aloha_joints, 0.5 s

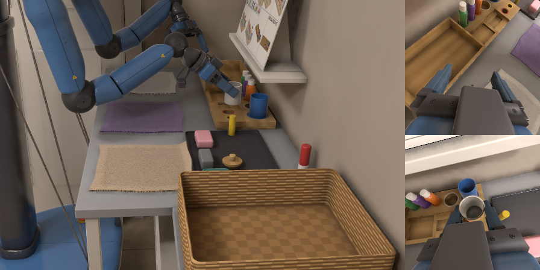R joints -22 7 112 -19 -70 20, 607 -78 120, 79 -1 -61, 0 -100 1, 51. L joints 33 17 105 47 -114 -68, 521 323 127, 36 -56 -75, -84 -54 0, 94. Torso joints 607. Base. Camera 362 -1495 624, 10 90 -42, 99 -9 4
[0.574, 0.294, 1.841, 0.815, -1.982, -1.178, 1.00, -0.377, 0.124, 1.952, -0.324, -1.218, 0.351, 0.55, 0.607, 0.000, 0.000, 0.000]

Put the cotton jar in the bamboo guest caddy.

[0.573, 0.295, 1.840, 0.815, -1.982, -1.179, 1.00, -0.514, 0.277, 1.641, -0.441, -1.119, 0.534, 0.50, 0.607, 0.000, 0.000, 0.000]
